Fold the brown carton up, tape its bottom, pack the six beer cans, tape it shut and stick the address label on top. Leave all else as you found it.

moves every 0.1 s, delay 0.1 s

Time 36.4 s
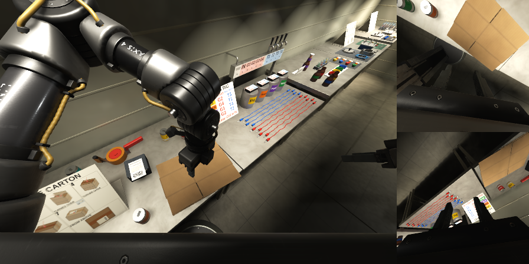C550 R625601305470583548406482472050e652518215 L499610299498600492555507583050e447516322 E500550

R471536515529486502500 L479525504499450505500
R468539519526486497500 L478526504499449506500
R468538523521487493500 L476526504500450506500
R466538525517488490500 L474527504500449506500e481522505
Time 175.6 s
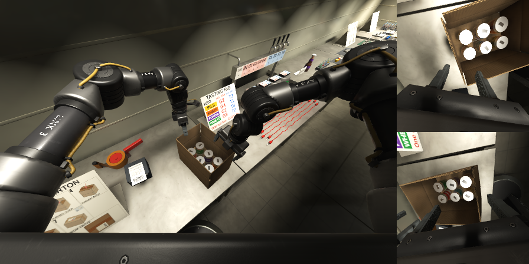C550 R531633333483597518566524429109e596537324 L483637366509599490521488403060e436550330 E500550

hold
hold
hold
R498510503500501500500 L502511499500501500500
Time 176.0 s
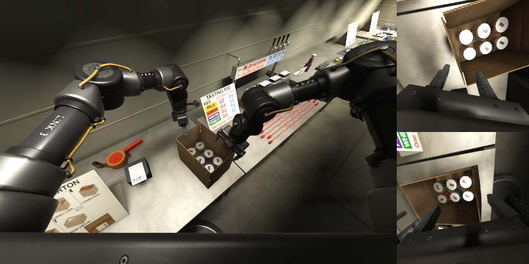C550 R531633333483597518566524429109e597537324 L483638366509599490522488403060e436550330 E500550

R495522506 L503523497
R495529505 L502530498500501500500
R496528505 L502529499
R493518508 L506518494499500499500
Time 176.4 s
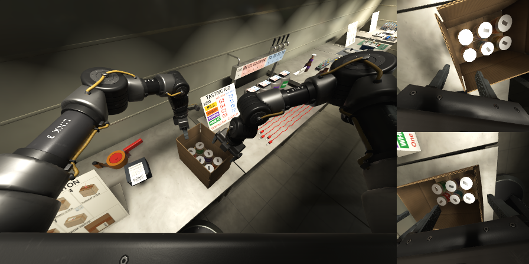C550 R529640335484597518565524428109e594544325 L483645365509599490520488403060e438555330 E500550

R489505512 L509505489498500498500
R486500514 L511500486496500496500
R485501515 L512501485494499494500
R484505516 L512503485492499493500
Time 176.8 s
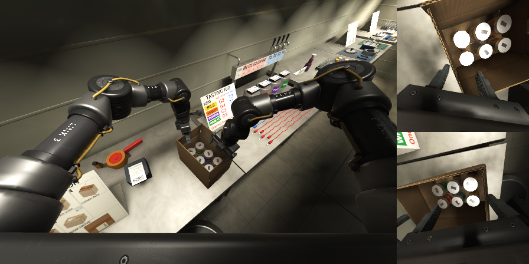C550 R525645339484597518565524428110e590548327 L487650361512598487520484403061e438559330 E500550

R484508517 L513506485492499493500
R485511515e483507504 L512509486492499494500
R486515514 L511512487492499494500
R487518512499500500500 L510514488491499493500
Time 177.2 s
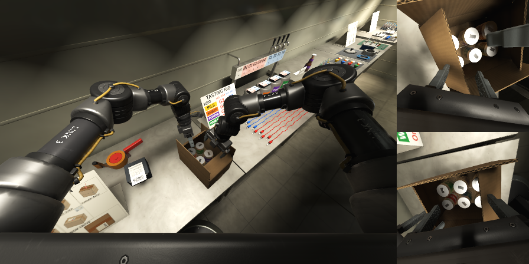C550 R520649346484597517565523428110e584551328 L492652356521595477520473406061e438563330 E500550

R488521510497500498500 L508514490491498494500
R490525508494500494500 L506513493492498494500
R493528506491500491500 L504511495492499495500
R495527504490500491500 L503511495493499495500
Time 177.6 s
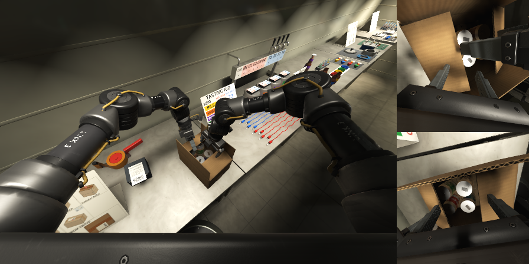C550 R515658350489599512566516427110e573557330 L495658353531590468520461410060e440570329 E500550

R497523502492500493500 L503510496494499496500
R499517500495500496500 L503509496
R500510500 L502504497498500499523
L497488502
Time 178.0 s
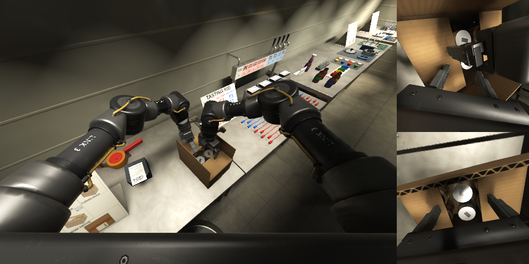C550 R514667351500600499568499426110e560564329 L496662352536585462519453414060e446574327 E500550

L492470507500500500500
L487455508503502500500
L485449504507505500500
L485457496514510499500
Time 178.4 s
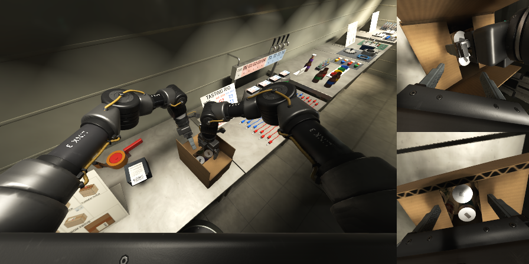C550 R514668351500600500568500426110e559564329 L493651354536586462518454413083e439567329 E500550

L487470488520515498500
L487479483525518498500
L487489477531522498500
L487499472536526497500
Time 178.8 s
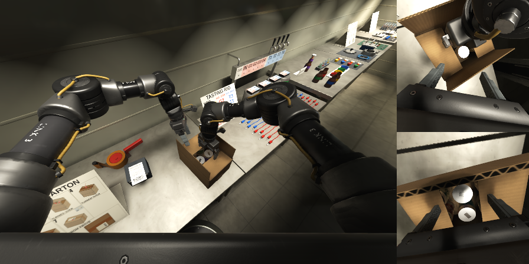C550 R514668352500600500568500426110e560564329 L486635349531594486495487401083e411556327 E500550

L487509468539528497500
L487516467540529497500
L489520471535525497500
L490524476528520497500
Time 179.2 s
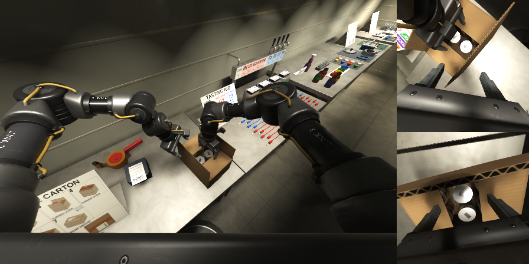C550 R514668352500600500568500426110e560564330 L481640336538589526457542420083e393566319 E500550

L492526481523516498500
L495531488517511499500
L500536496510506499500
L506527504504503500500
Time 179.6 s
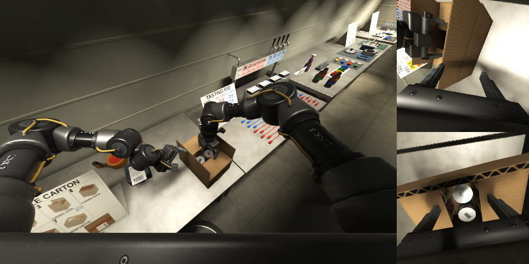C550 R514668352500600500568500426110e560564329 L478650329546578542445562444083e383582308 E500550

L511510511
L515502514
L516503515
L516506515e517502510
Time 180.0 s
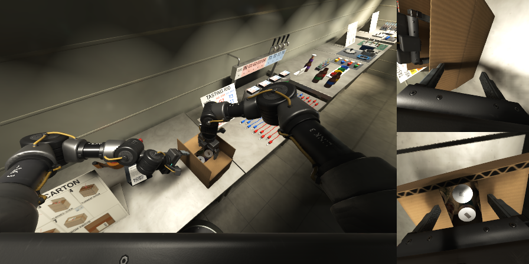C550 R514668352500600500567500426110e560564330 L482657333547577543443564448083e385590307 E500550

L516509515e517503509
R500503499 L516512515500500500500e516506507
L515515514e516509505
L513517512e514510504
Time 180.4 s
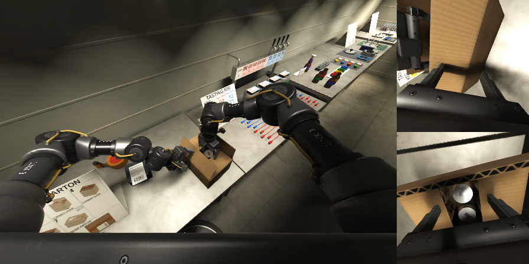C550 R514668352500600500567500426110e560565330 L488660338548576544444565448083e391592309 E500550

L510517510e513510502
L508518508e511510501
R500501499500500500460 L507518506e510509500
R500489500500500500460 L505518505
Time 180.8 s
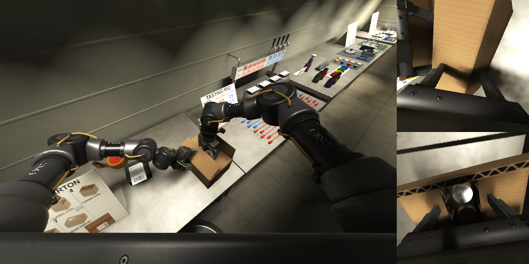C550 R514668352500600500567500426110e560564330 L492666341548576544444565449083e395596310 E500550

R501473500500499501460 L503517503
R502457501500497501460e510466504 L502513502
R503447502499492501469e512457502 L501508501
R505448506499479503500e514456499
